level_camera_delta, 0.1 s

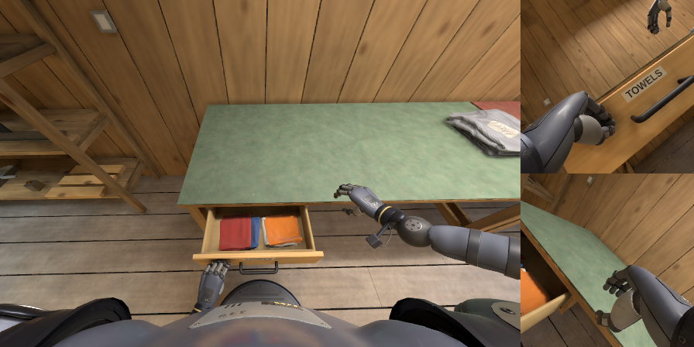R 295 561 306, -18 91 38, -40 -42 81, 41, tips 15 19 124, 21 74 125, 4 75 125, -13 75 122, -28 77 109. L -128 736 131, 22 61 76, -18 79 -59, 0, tips 15 -41 124, 21 -51 126, 4 -46 123, -11 -45 119, -28 -53 110. Base. Head 0 52. Camera 1452, 0 79 62, 100 0 0

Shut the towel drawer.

R500500501500500500500t500500500i500500500m500500500r500500500l500500500 L497503533502497499500t500496498i500503499m500496501r499494502l500500500 B500500500
